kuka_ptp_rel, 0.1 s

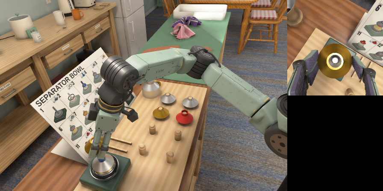R joints 29 108 -69 97 -85 89 -140, 747 236 174, 36 23 -91, 53 -85 0, 70. Torso joints 590. Base. Camera 418 532 648, 37 -70 -61, -91 -40 -9

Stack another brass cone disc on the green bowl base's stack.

PTP_REL {A1 0.11, A2 -0.34, A3 -0.35, A4 0.50, A5 -0.33, A6 -0.37, A7 0.24}
GRIP(60.0)
